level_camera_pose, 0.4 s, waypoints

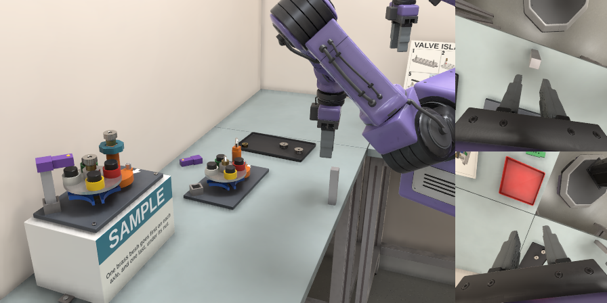R 505 328 1498, 0 100 0, 13 0 -99, 40. L 238 505 1143, -1 100 1, -27 0 -96, 32. Base. Camera 653, -1 41 91, 100 1 0
R626582625500600500513500401040 L560626536499600501473500404032 B500500500

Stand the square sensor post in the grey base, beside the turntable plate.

L566630534500600500469500405032
